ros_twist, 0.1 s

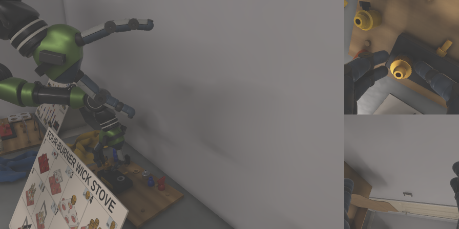R 651 -272 471, 97 -8 -24, 24 -2 97, 126, tips 0 -75 146, 12 74 147, -12 74 147. L 557 103 61, -21 10 -97, 79 -57 -23, 34, tips 0 26 145, 12 -25 147, -12 -25 147. Base. Camera 632 -698 562, 17 91 -37, 98 -19 0

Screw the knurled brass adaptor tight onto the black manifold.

right_twist: {linear: {x: 0.003, y: -0.004, z: -0.002}, angular: {x: 0.00, y: 0.00, z: 0.00}}
right_gripper: {position: 0.126}
right_thumb: {thumb_x: 0.000, thumb_y: 0.000, thumb_z: 0.000}
right_index: {index_x: 0.000, index_y: 0.000, index_z: 0.000}
right_middle: {middle_x: 0.000, middle_y: 0.000, middle_z: 0.000}
left_twist: {linear: {x: 0.000, y: 0.000, z: 0.000}, angular: {x: 0.01, y: -0.01, z: 0.03}}
left_gripper: {position: 0.034}
left_thumb: {thumb_x: 0.000, thumb_y: 0.000, thumb_z: 0.000}
left_index: {index_x: 0.000, index_y: 0.000, index_z: 0.000}
left_middle: {middle_x: 0.000, middle_y: 0.000, middle_z: 0.000}
cmd_vel: {linear: {x: 0.000, y: 0.000}, angular: {z: 0.00}}
